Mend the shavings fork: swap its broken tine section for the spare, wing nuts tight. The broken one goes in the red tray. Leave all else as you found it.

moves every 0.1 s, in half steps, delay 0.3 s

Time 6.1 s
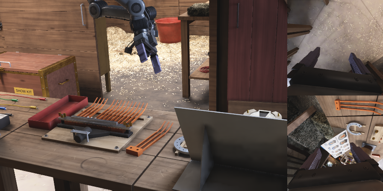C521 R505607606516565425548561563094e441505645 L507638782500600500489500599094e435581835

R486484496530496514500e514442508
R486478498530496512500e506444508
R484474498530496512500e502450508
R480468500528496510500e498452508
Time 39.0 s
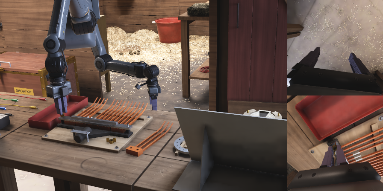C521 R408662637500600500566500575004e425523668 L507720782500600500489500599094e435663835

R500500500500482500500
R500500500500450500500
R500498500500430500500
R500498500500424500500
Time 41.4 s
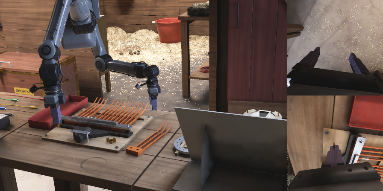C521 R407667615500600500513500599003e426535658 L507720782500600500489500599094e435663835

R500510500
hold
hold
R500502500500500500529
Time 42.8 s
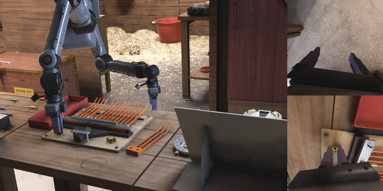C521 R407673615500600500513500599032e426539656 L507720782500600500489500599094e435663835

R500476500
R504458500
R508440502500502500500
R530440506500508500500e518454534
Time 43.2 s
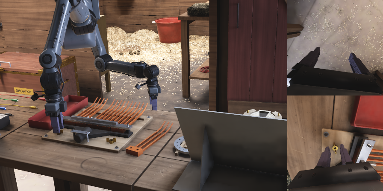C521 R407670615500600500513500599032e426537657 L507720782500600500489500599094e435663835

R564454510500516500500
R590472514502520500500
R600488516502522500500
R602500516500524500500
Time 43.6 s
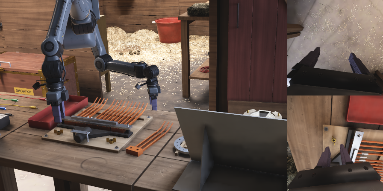C521 R414658616500600499519501598032e429528664 L507720782500600500489500599094e435663835

R602504518500524500500
R582514514500520500500e522506496
R548534508500512500500e518522482
R520542504e508528476
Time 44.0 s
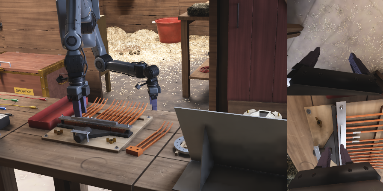C521 R437657620500600500537500593032e433525667 L507720782500600500489500599094e435663835

R504534502e504524482
R500520498
hold
hold
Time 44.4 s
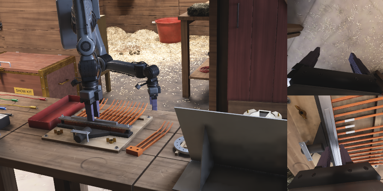C521 R444665621500600500542500591032e436530663 L507720782500600500489500599094e435663835

R500500502
hold
R500500500500500500468
hold
hold
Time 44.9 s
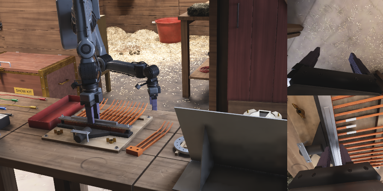C521 R444666621500600500541500591032e436530662 L507720782500600500489500599094e435663835

hold
hold
hold
hold
hold
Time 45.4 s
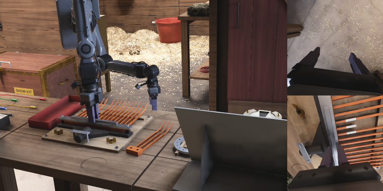C521 R444666621500600500542500591012e436530662 L507720782500600500489500599094e435663835

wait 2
R500492500
R500482500
R500466498
R498456494
R488460472
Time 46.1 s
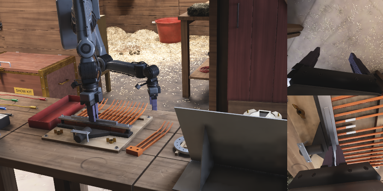C521 R444664621500600500541500591012e436529663 L507720782500600500489500599094e435663835

R476472446
R466486422
R460496406e490540466
R456498402e490548462
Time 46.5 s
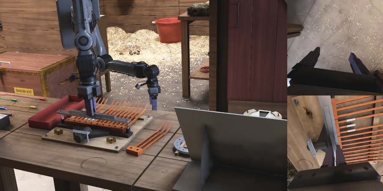C521 R441656615500600500541500591012e434526666 L507720782500600500489500599094e435663835

R456500404e486552462
R456506404e482560460
R458516410
R472548438
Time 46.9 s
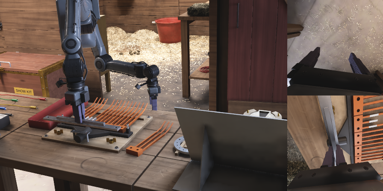C521 R431656594500600501541499591012e431537658 L507720782500600500489500599094e435663835

R488580470
R498580492
R500560498
R500536498
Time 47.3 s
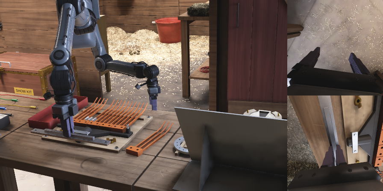C521 R425667580500600501541500591012e428553649 L507720781500600500489500599094e435663835

R500520500
R502510500
hold
R500500500
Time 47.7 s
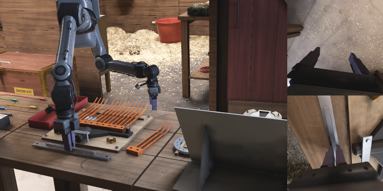C521 R425676580500600500541500591012e428560647 L507720782500600500489500599094e435663835

hold
R500502500500500500533
hold
hold
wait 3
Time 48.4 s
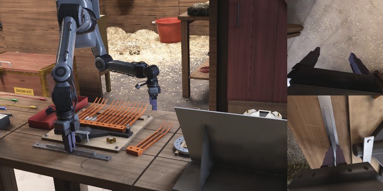C521 R425677580500600500542500591023e428561647 L507720782500600500489500599094e435663835

R500496500
R500484500
R500468500
R500444500
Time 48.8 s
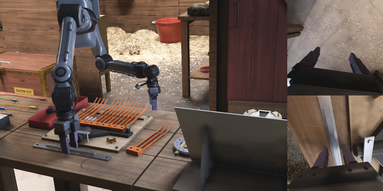C521 R425677580500600500542500591045e428560647 L507720782500600500489500599094e435663835

R500428508
R504428538e508422532
R508440570e512412542
R512466594e512418546
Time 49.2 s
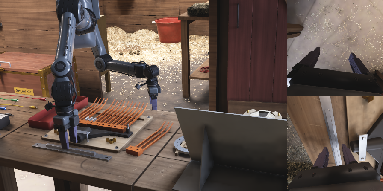C521 R425667581500600500542500591045e427551650 L507720782500600500489500599094e435663835

R514490608e510432544
R514500614e508442542
R512502612e508450540
R512510608e508462534
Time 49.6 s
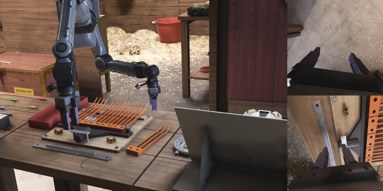C521 R427657597500600500541501591045e430533660 L507720782500600500489500599094e435663835

R512524600e506478520
R508546562e504508492
R502560524e502536470
R500550504e502536470
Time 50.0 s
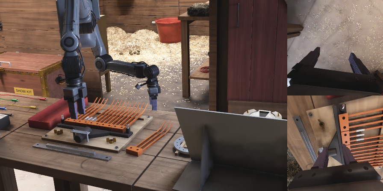C521 R430659621500600500541501591045e432525667 L507720782500600500489500599094e435663835

R500532500
R500516500
hold
hold
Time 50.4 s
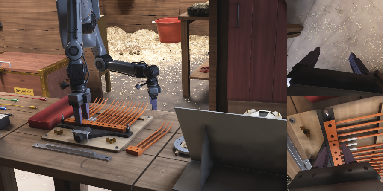C521 R431669627500600500541500591045e432531661 L507720782500600500489500599094e435663835

hold
R500500500500500500460
R500500500500500500460
R500500500500500500460
hold
R500500500500500500468
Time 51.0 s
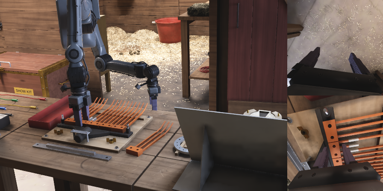C521 R431671627500600500541500591045e432532661 L507720782500600500489500599094e435663835

hold
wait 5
R500492500
R500482500
R502466500
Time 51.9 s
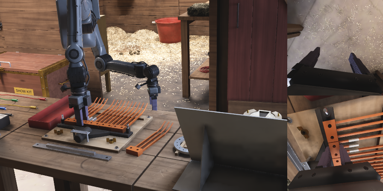C521 R431671627500600500541500591030e432532661 L507720782500600500489500599094e435663835

R498452502
R484446506
R468450514
R442468528
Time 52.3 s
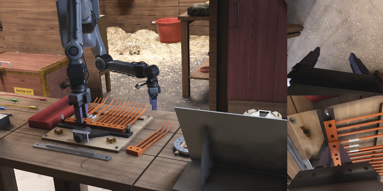C521 R431665627500600500541500591030e432526665 L507720782500600500489500599094e435663835

R420486540e480482518
R410496546500502498500e484492510
R408500546500502500500e508502498
R408500544e532516484
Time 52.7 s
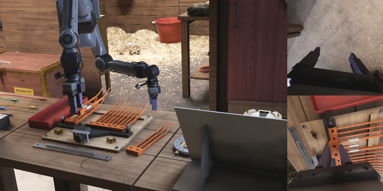C521 R421656632500600500541500591030e428520672 L507720782500600500489500599094e435663835

R410502544e538532470
R410508544502502500500e526546460
R416518540e496550456
R444548526e474554454
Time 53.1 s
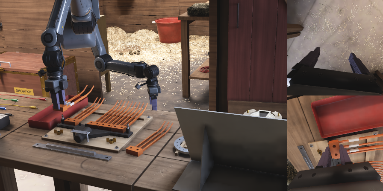C521 R401656642500600500542500591030e433523669 L507720782500600500489500599094e435663835

R474576512e468564452
R492574506e478560460
R500554502
R500536500
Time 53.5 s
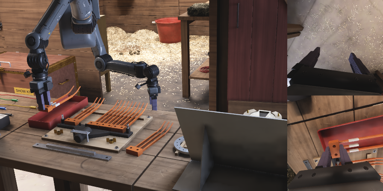C521 R386664650500600501543499590030e429535658 L507720782500600500489500599094e435663835

R500522498
hold
R502502500
hold
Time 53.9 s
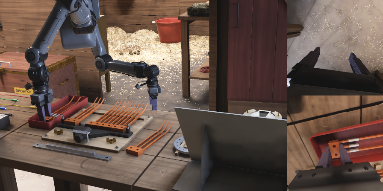C521 R385675650500600501543500590030e427543654 L507720782500600500489500599094e435663835

hold
R500502500500500500515
hold
hold
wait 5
